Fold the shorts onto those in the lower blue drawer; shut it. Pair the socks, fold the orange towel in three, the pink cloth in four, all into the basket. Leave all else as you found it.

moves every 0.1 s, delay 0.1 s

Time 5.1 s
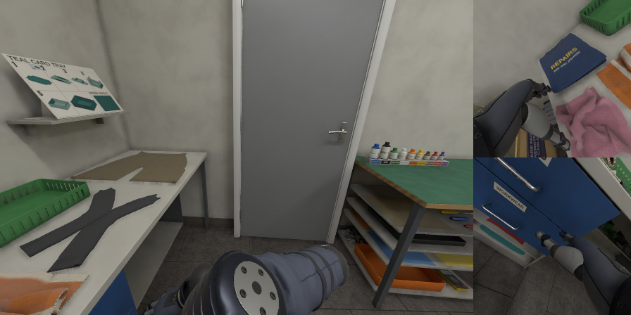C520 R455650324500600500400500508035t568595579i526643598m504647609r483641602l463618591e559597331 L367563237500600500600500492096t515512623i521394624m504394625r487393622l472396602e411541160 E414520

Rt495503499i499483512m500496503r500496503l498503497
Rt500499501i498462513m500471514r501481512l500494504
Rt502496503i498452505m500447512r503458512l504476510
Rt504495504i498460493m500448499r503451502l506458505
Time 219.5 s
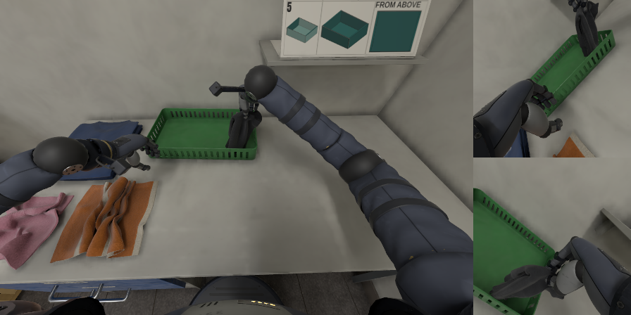C549 R508589385498598521493479598004t510527623i521545624m505548626r487549622l472549609e576580316 L434601343506598520468521407031t515476624i521430625m504430625r488430621l472428609e364567255 E500549

R499524508501500500500
R499521513502500500500
R498516518503500500500
R498512522504500500500
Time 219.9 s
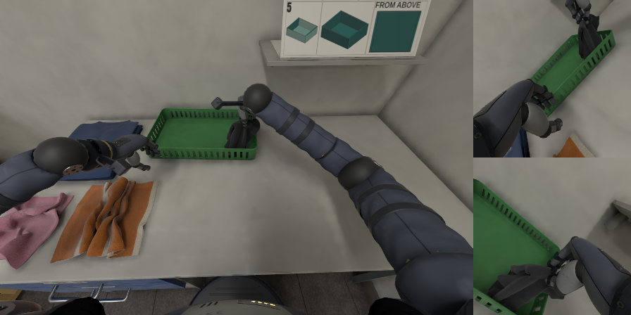C549 R508597392498597524492476597004t510528623i521545624m505548626r487549622l472549609e575583315 L434601343506598520468521407031t515476624i521430625m504430625r488430621l472428609e364567255 E500549

R497511524505500500500
R497511523505500501500
R498512522505500501500
R498513522505500500500
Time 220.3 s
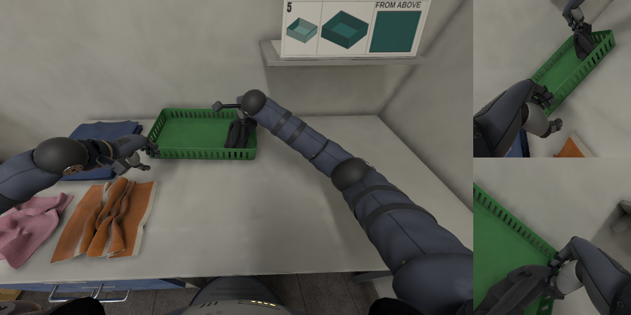C549 R507602401498595530492470595004t510528623i521545624m505548626r487549622l472549609e572584315 L434601343506598520468521407031t515476624i521430625m504430625r488430621l472428609e364567255 E500549

R498515521505500500500
R498516520505500501500
R498516520504500501500
R497516519504499501500
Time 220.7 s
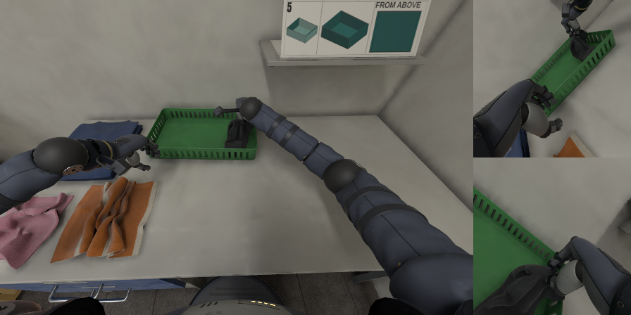C549 R506610412497593537492463593004t510528623i521545624m505548626r487549623l472549609e567586315 L434601343506598520468521407031t515476624i521430625m504430625r488430621l472428609e364567255 E500549

R498517519505499500500e490501501
R498518519504499500500e488499502
R499517520504500501500e486500501
R498518518504500501500e484501500
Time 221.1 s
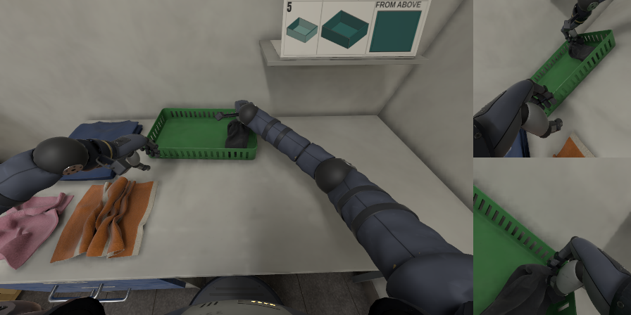C549 R505616420496591542491458590004t510528623i521545624m505548626r487549623l472549609e561586316 L434600343506598520468521407031t515476624i521430625m504430625r488430621l472428609e364567255 E500549

R498518516504499500500
R498516515504499500500
R499513512
R500509508502500501500
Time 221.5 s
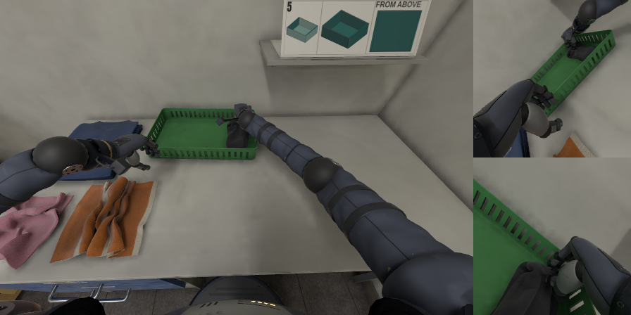C549 R504624427495589546490454588004t510528623i521546624m505548627r487549623l472549609e553585316 L434600343506598520468521407031t515476624i521430625m504430625r488430621l472428609e364567255 E500549

R500504504
hold
hold
R500498502498500499500t509537485
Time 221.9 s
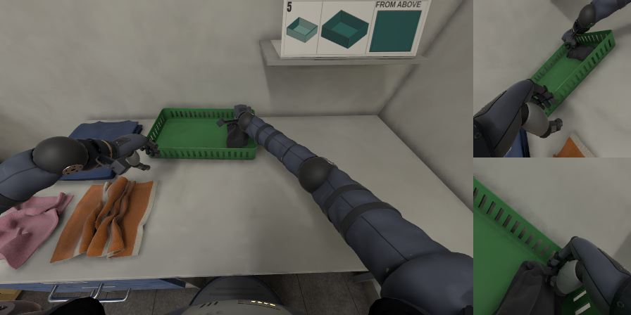C549 R504624428495588547491453588004t510528623i521546624m505549627r487549623l472549609e552585316 L434600343506598520468521407031t515476624i521430625m504430625r488430621l472428609e364567255 E500549

R501497504497500499500t508529490i499490495m500495495r500503500l499505501
R500497503t506511498i500508500m499509498r500513500l498512501e498490504
Rt505498501i501518501m499515499r500515499l500518500e501495502
Rt505494502i502520500m499517500r501512499
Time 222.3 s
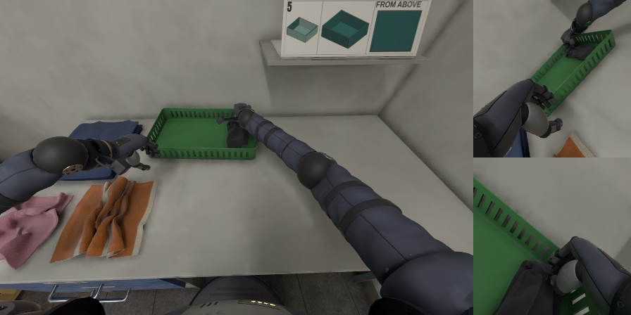C549 R504624429496590544490455589010t513532623i521556625m504558625r487560622l471560610e551581317 L434600343506598520468521407031t515476624i521430625m504430625r488430621l472428609e364567255 E500549

Rt503492502i501517500m500513500r501509499
Rt501496501i500507500m500505500r500505500l501505500
Rt500499500i499500500
hold
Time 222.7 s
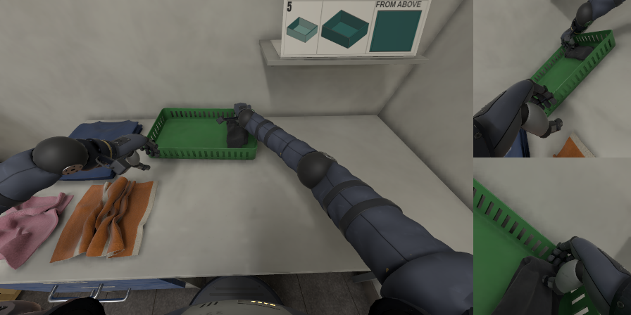C549 R504624429496590544490455589029t515525625i521570625m504569626r487569622l473570609e551581317 L434600343506598520468521407031t515476624i521430625m504430625r488430621l472428609e364567255 E500549

Ri500498500m500499500
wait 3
R500493500
R501484500499499500500
R501476499
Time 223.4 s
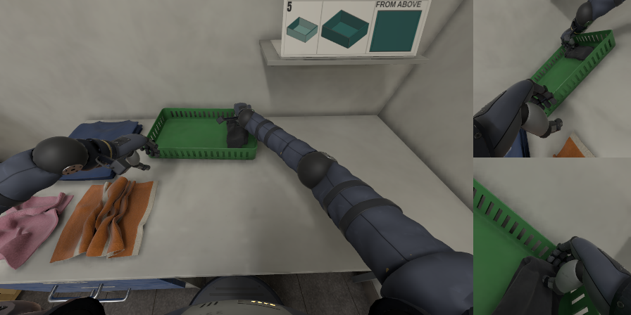C549 R504620429495590544490456589028t515525625i521568625m504569626r487569622l473570609e552580318 L434600343506598520468521407031t515476624i521430625m504430625r488430621l472428609e364567255 E500549

R502471498499500500500
R503468492497501500500
R505469485495501500500
R506472479494501500500
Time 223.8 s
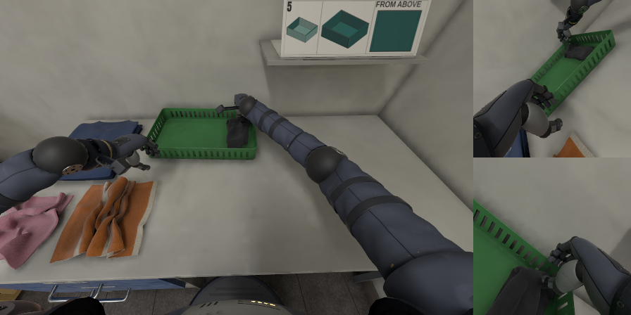C549 R505609426496591541490459591028t515525625i521568625m504568625r487569622l473571609e559578319 L434600343507598520468521407031t515476624i521430625m504430625r488430621l472428609e364567255 E500549

R507475475493502499500
R507478472493502499500
R507481470493502499500e521494499
R508484469492502499500
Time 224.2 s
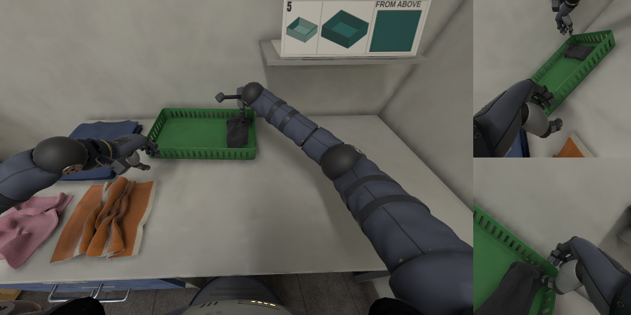C549 R508598414497595532493468594028t515525625i521568625m504568625r487569622l473571609e568576319 L434600343507598520468521407031t515476624i521430625m504430625r488430621l472428609e364567255 E500549

R508485469492502499500
R508488468493502500500
R507490467493502500500
R507493468493501499500
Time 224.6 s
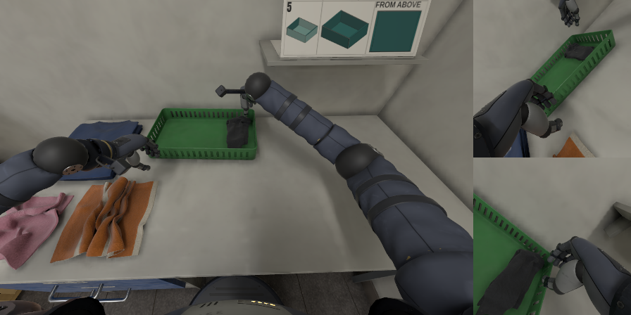C549 R512592399499598522495478597028t515525625i521568625m504568625r487569622l473571609e575576317 L434601343507598520468521407031t515476624i521430625m504430625r488430621l472428609e364567255 E500549

R506495471494501499500
R505497477495502500500
R504499483
R501500491498500500500
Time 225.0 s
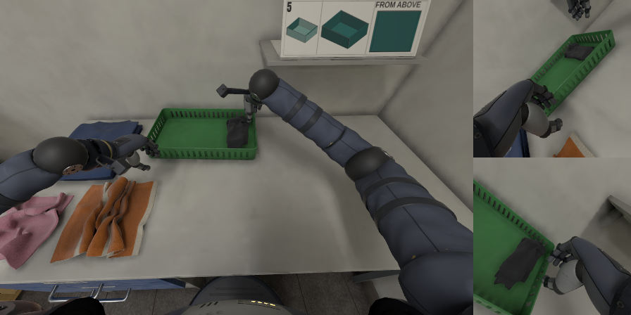C549 R514590387500599515497485599028t515525625i521568625m504568625r487569622l473571609e579576316 L434600343506598520468521407031t515476624i521430625m504430625r488430621l472428609e364567255 E500549

hold
hold
hold
B499500503
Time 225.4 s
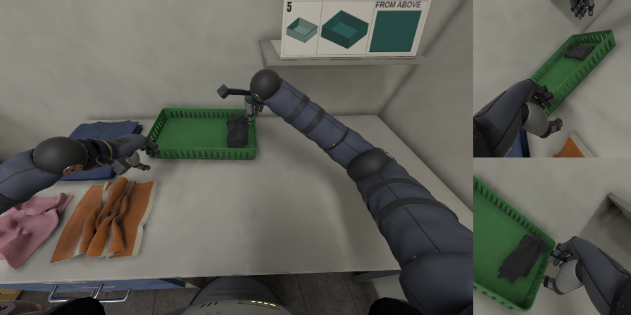C549 R514590386500599513497487599028t515525625i521568625m504568625r487569622l473571609e579576316 L434601343506598520468521407031t515476624i521430625m504430625r488430621l472428609e364567255 E500549

B496500511
B492500523
B488500535
R498499498 L498499498 B484499546
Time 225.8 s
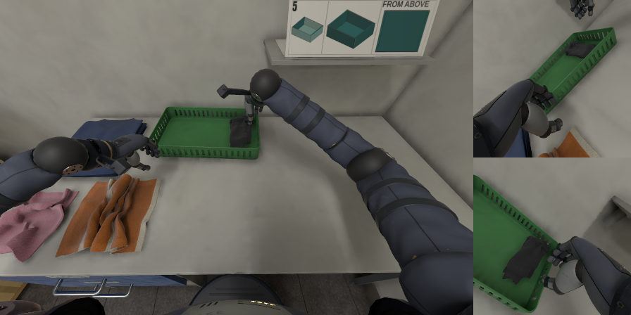C549 R514591386499599513497487599028t515525625i521568625m504568625r487569622l473571609e579576316 L434601343506598520468521407031t515476624i521430625m504430625r488430621l472428609e364567255 E500549

R498499499 B481499555
L499500498 B478499562
B476499568
R500499499 B474498573
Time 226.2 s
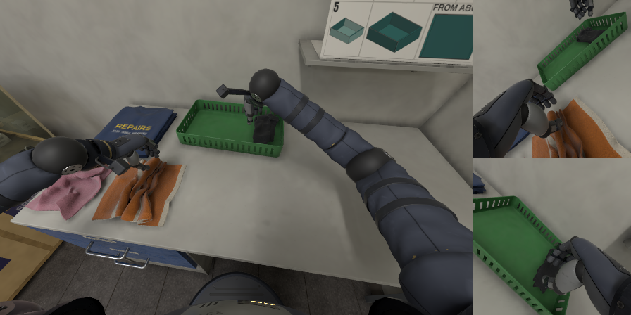C549 R514591386500599513497487599028t515525625i521568625m504568625r487569622l473571609e576576317 L433601342506598520468521407031t515476624i521430625m504430625r488430621l472428609e363566249 E500549

L500499499 B474498576
B474498575
B474498573
B475498570
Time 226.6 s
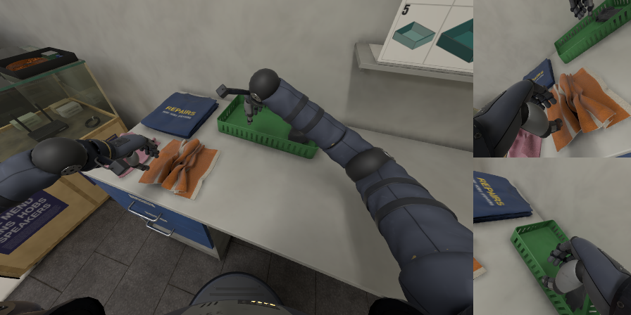C549 R513590386500599513497487599028t515525625i521568625m504568625r487569622l473571609e579576316 L433601342507598520468521407031t515476624i521430625m504430625r488430621l472428609e364566255 E500549

B477498565
B479499558
B482499549
B486499540
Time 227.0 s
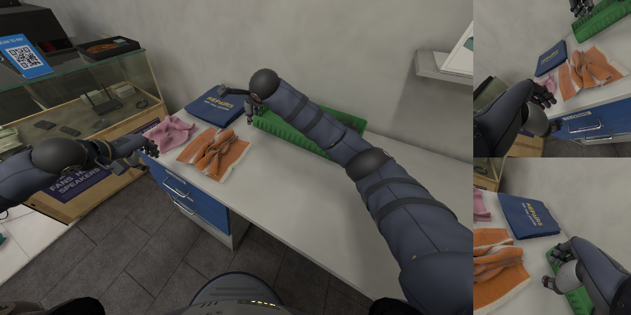C548 R514590386500599514497486599028t515525625i521568625m504568625r487569622l473571609e579576317 L433600343507598520468521407031t515476624i521430625m504430625r488430621l472428609e364566255 E500549

R502501501 L502500501 B490499529
R502501501 B494499517
R503501501 L502500502
hold
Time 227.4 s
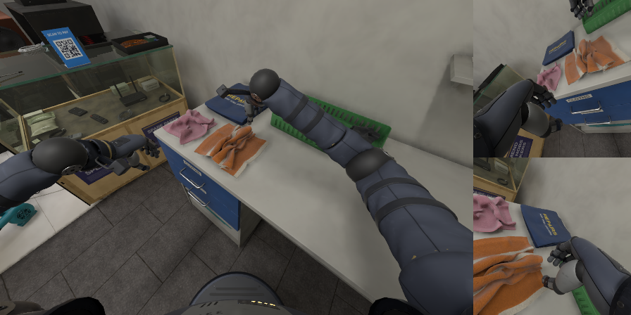C548 R514590386500599514497486599028t515525625i521568625m504568625r487569622l473571609e579576316 L434600343507598520468521407031t515476624i521430625m504430625r488430621l472428609e365567256 E500549

hold
hold
L499500499
hold
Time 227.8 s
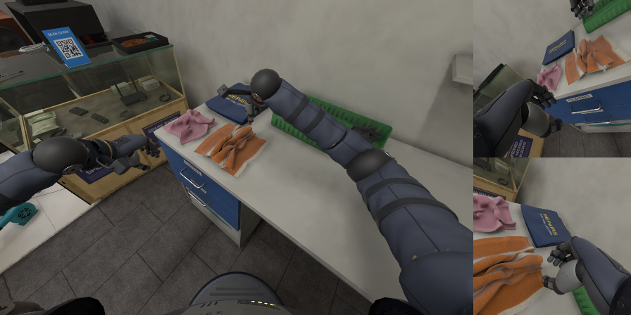C549 R514590386500599513497487599028t515525625i521568625m504568625r487569622l473571609e579576316 L434600343506598520468521407031t515476624i521430625m504430625r488430621l472428609e364567255 E500549

hold
Ri500501500r500501500l500501500 L501500501t500501500i500499500r500499500l500499500
R500501499t500491500i500509500m500509500r500509500l500509500 L504500507t500510500i500491500m500491500r500491500l500491500
R501502498t500488500i500512500m500512500r500512500l500512500 L509500515499501500500t500516500i500485500m500485500r500487500l500484500
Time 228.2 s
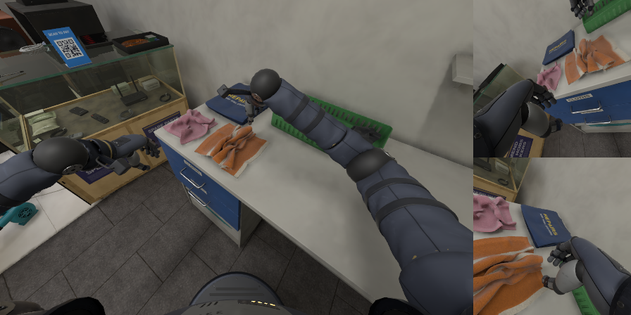C549 R514591386500599514497486599033t515523625i521571625m504571626r487572622l473573610e579577316 L434601344506598520468521407036t515479624i521427625m504427625r488427622l472425610e365570257 E500549

R502504499499500501500 L515500523498502500500r500487500
R502506498498501501500 L519501529498503499500i500493500
R502508497 L522501533498503499500
R501508496499500501500 L524502534498503500500
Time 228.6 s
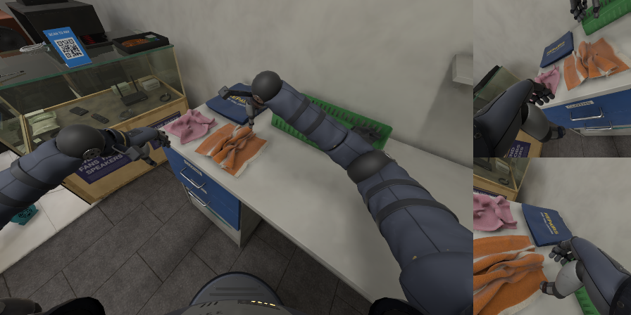C549 R515593385499599512498488599052t515514625i521580625m504580626r487581622l473582609e580578315 L442601356508598516465518408062t515492624i521415626m504415625r488414622l472411609e374583272 E500549

R501509496498500501500 L525502535498503500500
R501510496498501501500 L525502535498503499500
R501512495 L525503535497502499500
R501512495499501501500 L525504535497502499500
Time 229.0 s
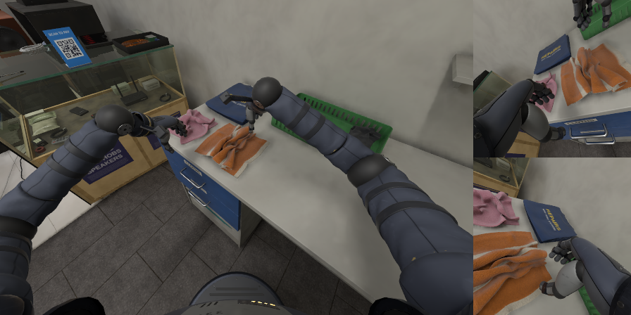C549 R515598383498599510499490600052t515513625i521580625m504580626r487581622l473583609e581581314 L454602371510599511461514409062t515492624i521415626m504415625r488414622l472411609e388588290 E500549

R501513495498501501500 L525504534497502500500
R500514495498501501500 L525505534498502500500
R500513494498500501500 L525506534498502499500
R500513494498500501500 L526508534497502499500
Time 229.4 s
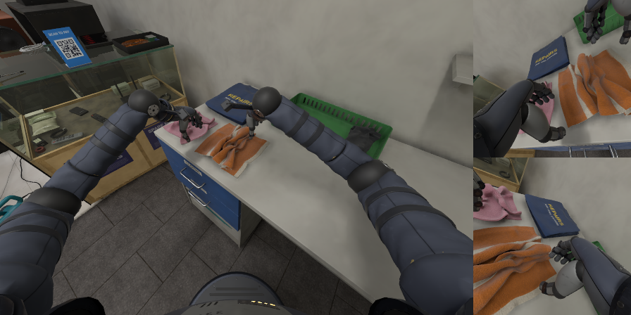C549 R515603381496600507500493600052t515513625i521580625m504580626r487581622l473583609e582584312 L464604385510599506458510410062t515492624i521415626m504415625r488414622l472411609e403588303 E500549

R500513494497501501500 L526510533496502500500
R500515494 L525513532496502500500
R500520494498501500500 L522518529497501500500
R499525494498501500500 L519525524498501500500
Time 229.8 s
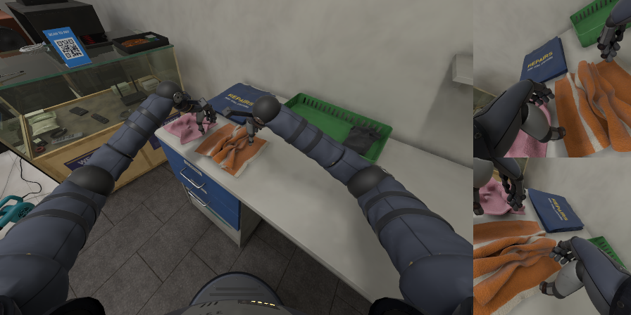C549 R515611378495600504501496600052t515513625i521580625m504580626r487581622l473583609e582588310 L476611400510599498455503411062t515492624i521415626m504415625r488414622l472411609e420584314 E500549

R499531496e503511493 L512531516
R499533498 L505533508
R499528499 L500530502
R499520499 L499521500
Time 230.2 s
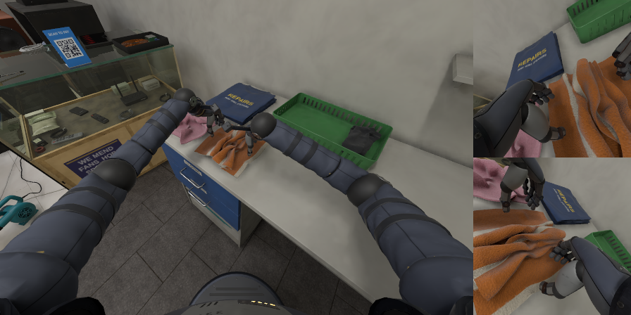C549 R514624377495600503502498600052t515513625i521580625m504580626r487581622l473583609e583593307 L480624404510599497454503411062t515492624i521415626m504415625r488414622l472411609e427586314 E500549

R500511499 L499512500
hold
hold
hold
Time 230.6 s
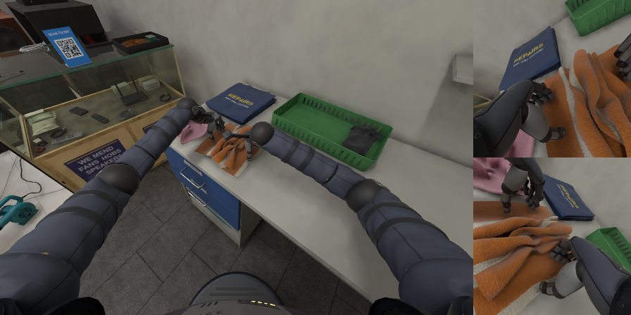C549 R514627376495600503502497600052t515513625i521580625m504580626r487581622l473583609e583594306 L480627405511599498454503411062t515492624i521415626m504415625r488414622l472411609e427588314 E500549

hold
R499501500 L500501500
R499502500 L500502500
R500502500 L501503499
R500502500
R500503499 L500502500
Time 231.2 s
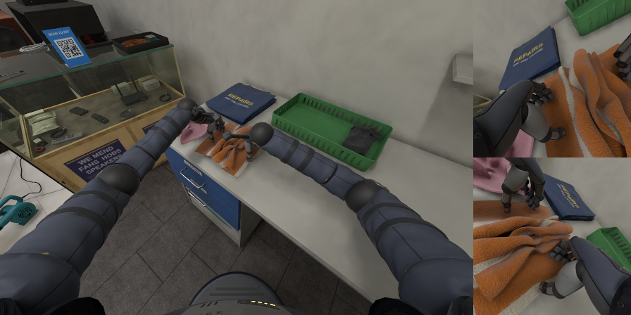C549 R514628377495600503502497600052t515513625i521580625m504580626r487581622l473583609e583595306 L480628404511599498454503411062t515492624i521415626m504415625r488414622l472411609e427588314 E500549

R500503499 L500502500
R500502500
R500502500 L500501500
hold
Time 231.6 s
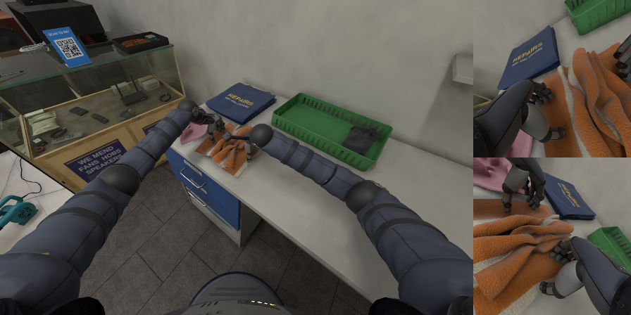C549 R514629376495600503502497600052t515513625i521580625m504580625r487581622l473583609e583595305 L480629405511599498454503411062t515492624i521415626m504415625r488414622l472411609e428588314 E500549

R500501500
hold
hold
R502501499
R505502496 L500501500
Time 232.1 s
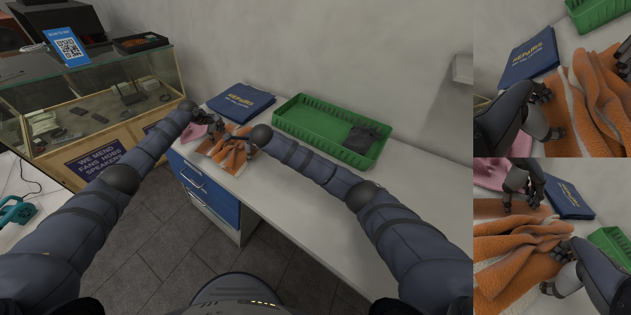C549 R514629376495600503502497600052t515513625i521580625m504580625r487581622l473583609e583595305 L480629405511599498454503411062t515492624i521415626m504415625r488414622l472411609e428588314 E500549

R509502493
R512503491 L501502500
R515503489t499499499
R516504487
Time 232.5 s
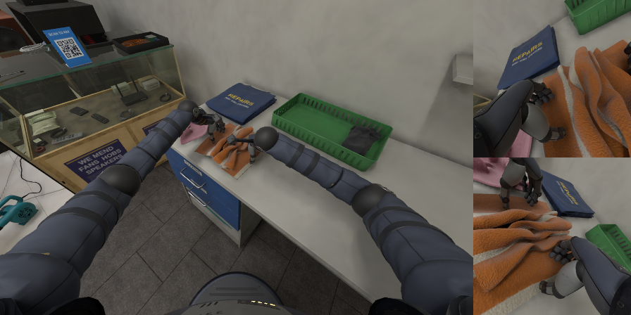C548 R520629372495600503502497600051t516515624i521580625m504581625r487581622l473583609e588596302 L480629405511599498454503411062t515492624i521415626m504415625r488414622l472411609e428588314 E500549

R517504486 L500502500m500499500
R518504486t498498500
R518504487
R518504487t497497501 L500502500
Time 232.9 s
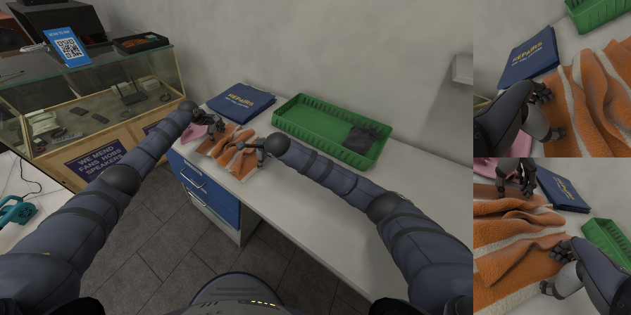C548 R527629366495600503502497600051t516514624i521580625m504581625r487581622l473583609e596597298 L480629405511599498454503411063t515492624i521415626m504414625r488414622l472411609e428589314 E500549

R518504486 Lm501500500
R518505486m500499499
R517505486 L500503500
R517505486t497497500m500499500
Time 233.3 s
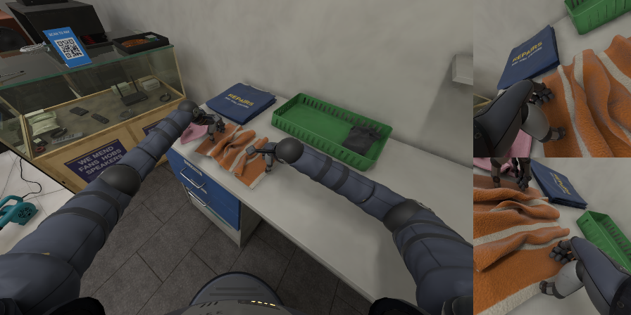C548 R533629361495600503502497600051t516515624i521580625m504580625r487581622l473583609e603597292 L480629405511599498454503411062t515492624i521415626m505414625r488414622l472411609e428589314 E500549

R518505486t497496500
R518505486
R518505487t496496500
R517505488 Lm499500501
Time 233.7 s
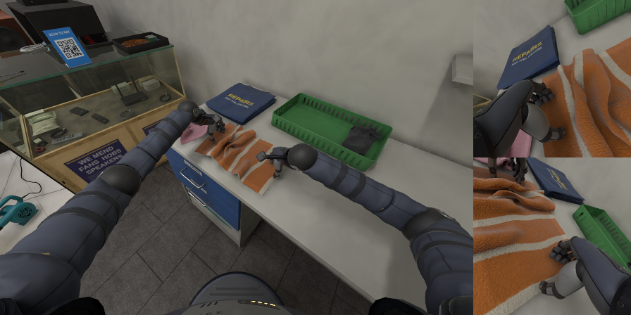C548 R540629355495600503502497600052t515514624i521580625m504580625r487581622l473583609e610595286 L480629405511599498454503411062t515492624i521415626m505414625r488414622l472411609e428589314 E500549

R514505489
R511505491 L501502500
R508505495m500500501
hold
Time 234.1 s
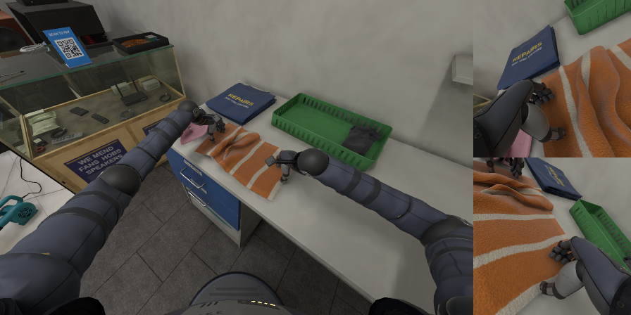C548 R545629352495600503502497600052t515513624i521580625m504580625r487581622l473583609e615594282 L481629405511599498454503411062t515492624i521415626m504415626r488414622l472411609e428589314 E500549

R502504499500500500500 Lm500499500
Rt498497501
Rm499500500
hold
R503505498 Lt501500500m500499499
